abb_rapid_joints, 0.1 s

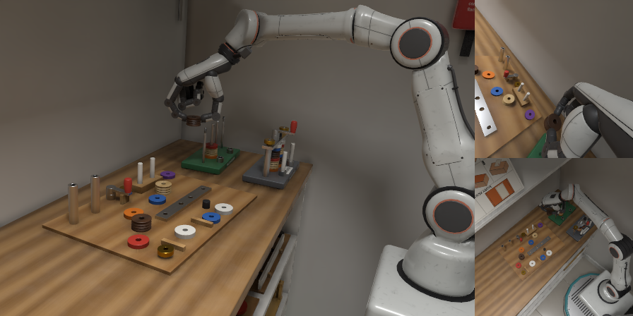R joints 8 18 78 8 65 -63, 723 2 1013, 0 0 -100, 89 46 0, 19, tips 24 39 154, 25 94 156, 9 64 89, -15 61 79, -31 60 72. Torso joints 363. Base. Camera 168 930 1276, 39 -87 -31, -90 -43 9
MoveAbsJ [8.1,17.9,77.9,7.8,64.8,-62.7], vmax, fine, tool0;
g_MoveTo 18.9;
Set_thumb [24.3,38.8,154.4];
Set_index [24.5,94.0,156.1];
Set_middle [9.0,64.0,88.5];
Set_ring [-14.6,60.6,79.4];
Set_little [-31.2,59.6,72.3];
Set_torso [362.5];
Set_base [0.0,0.0,0.0];

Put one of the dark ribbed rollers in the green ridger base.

MoveAbsJ [14.0,23.0,70.6,9.8,75.8,-80.2], vmax, fine, tool0;
g_MoveTo 3.8;
Set_thumb [24.8,44.1,152.8];
Set_index [25.4,88.2,154.1];
Set_ring [-14.9,61.1,78.8];
Set_little [-30.6,59.6,72.4];
Set_base [0.0,0.1,0.0];
